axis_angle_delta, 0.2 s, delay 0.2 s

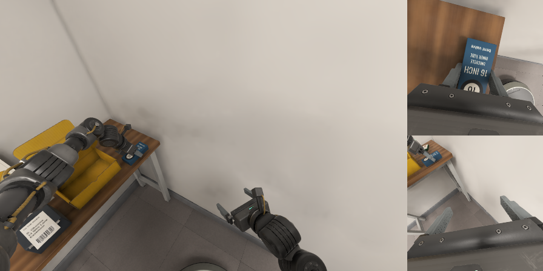R 382 -109 129, 70 38 -60, 48 -88 0, 110. L 678 359 21, 31 -18 -93, -51 -86 0, 57. Base. Head 0 47. Camera 130 0 737, 68 0 -73, 0 -100 0

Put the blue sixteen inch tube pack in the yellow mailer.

left position: 0.0 0.0 1.3; rotation: 0.50 -0.67 0.55 0.1; gripper: 5.5
